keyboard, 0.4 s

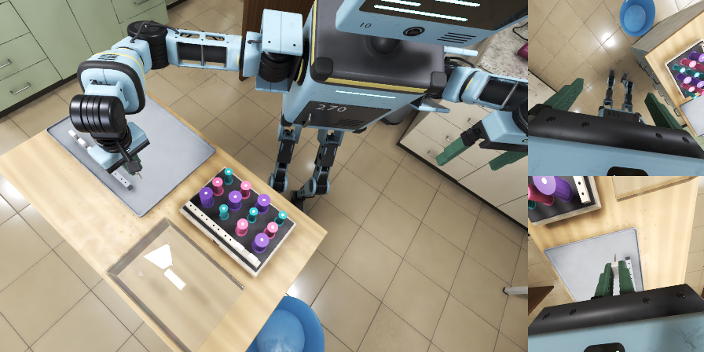R -248 633 334, 1 100 1, -63 2 -78, 11. L 475 408 277, 0 100 0, -100 0 1, 110. Base. Camera 1692, 12 88 46, 99 -13 0

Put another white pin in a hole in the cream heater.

R> d78 r1 s46 i1 l1 x11
